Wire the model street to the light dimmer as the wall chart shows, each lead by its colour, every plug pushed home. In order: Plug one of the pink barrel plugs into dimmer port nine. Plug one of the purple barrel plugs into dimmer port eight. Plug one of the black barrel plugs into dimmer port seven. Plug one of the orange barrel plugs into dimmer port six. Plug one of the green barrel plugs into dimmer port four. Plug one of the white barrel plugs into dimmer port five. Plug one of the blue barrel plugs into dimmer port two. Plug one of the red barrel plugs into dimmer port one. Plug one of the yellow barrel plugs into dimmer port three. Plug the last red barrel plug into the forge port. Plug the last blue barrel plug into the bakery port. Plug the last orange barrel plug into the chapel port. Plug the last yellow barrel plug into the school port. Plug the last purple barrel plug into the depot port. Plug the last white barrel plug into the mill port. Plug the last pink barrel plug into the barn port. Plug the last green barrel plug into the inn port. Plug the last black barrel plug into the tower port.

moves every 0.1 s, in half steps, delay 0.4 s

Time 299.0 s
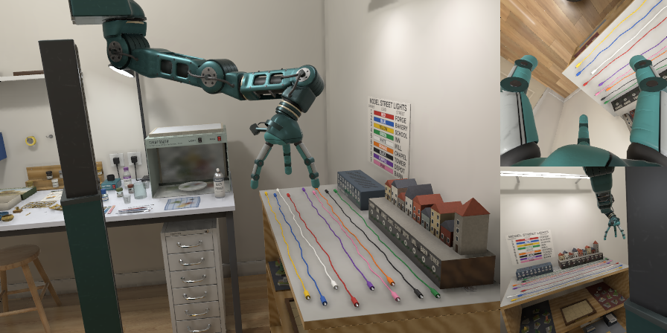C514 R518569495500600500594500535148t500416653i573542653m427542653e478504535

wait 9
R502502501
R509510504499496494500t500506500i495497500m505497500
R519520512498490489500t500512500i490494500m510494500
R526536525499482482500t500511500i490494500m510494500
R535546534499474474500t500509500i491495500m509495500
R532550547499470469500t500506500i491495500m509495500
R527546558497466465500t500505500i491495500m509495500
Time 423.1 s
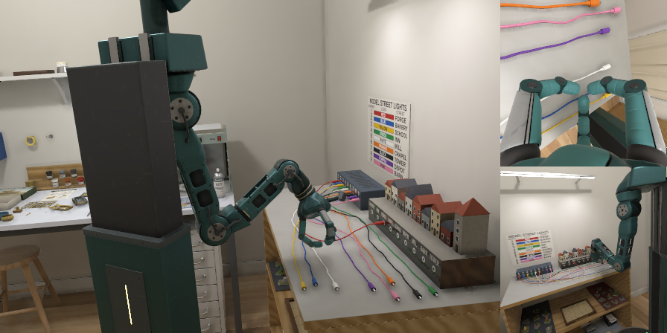C514 R544626514518581444429471435014t500485636i513508637m486508636e466607518

R497500498499502502500
hold
hold
R502512494
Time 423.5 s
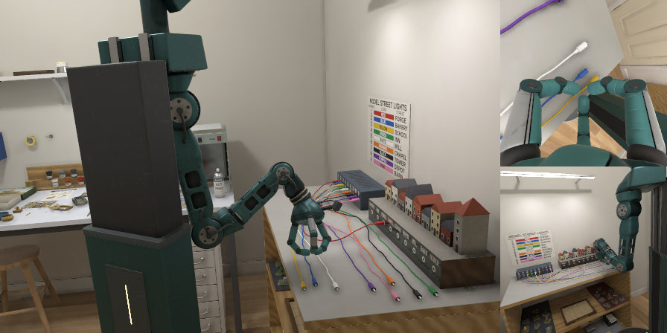C514 R534627503502581442415471456014t500485636i513508637m486508636e462608516

R501526486
R498538476
R499548472
R498548479
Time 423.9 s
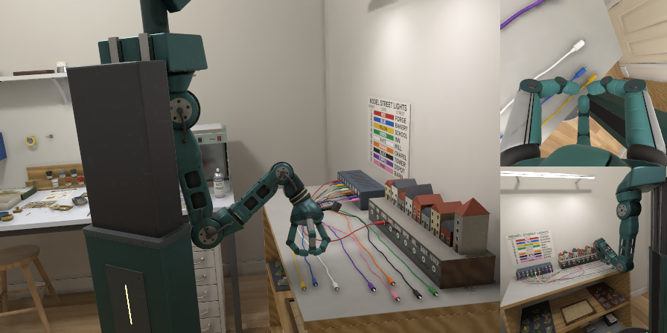C514 R533627503501581441415470457014t500485636i513508637m486508636e462608516

R498542489
R501530496
R500522500
R500514500
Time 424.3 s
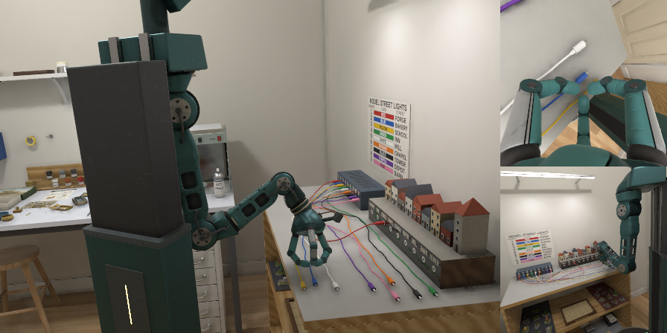C514 R533634499501581441415470457014t500485636i513508637m486508636e458608515

R500510500m500500501
Rt500503500i497499500m501499501
Rt500505500i496497500m503498501
Rt500505500
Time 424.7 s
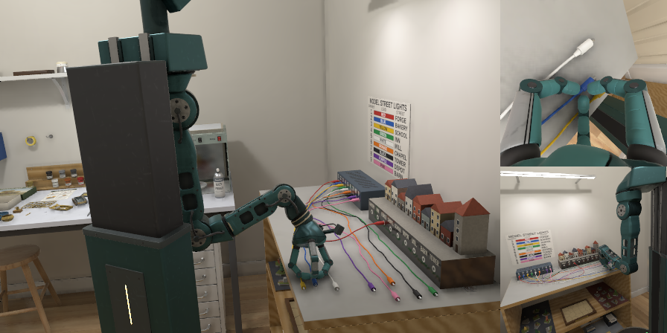C514 R533641497501581441415470457014t500485636i513508637m486508636e455608514

Rt500505500i495497500m503498501
Rt500499500i500500499m504498501
Rt500502498i497498498m502499499
Rt500505496i494497496m505497496
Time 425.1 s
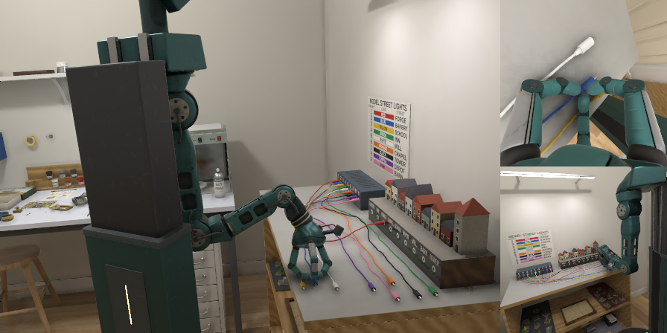C514 R533641497501581442415470457010t500487636i512507637m488507635e455608514

hold
hold
R501492498t500505497i495497498m505497497
R503472500t500504497i496498498m506497496
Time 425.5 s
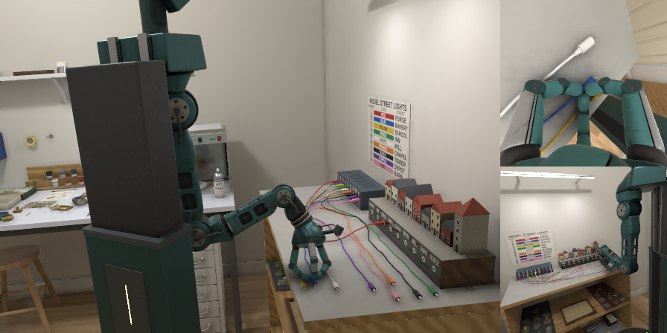C514 R533641497501581442415470457007t500489637i510506636m490506637e455608514

R509448512498496499500t500505497
R514436528498488499500t500506496i495497497m507496495
R526450555498474499500m508496495
R538474579498462499500t500507496i494496496m508495494
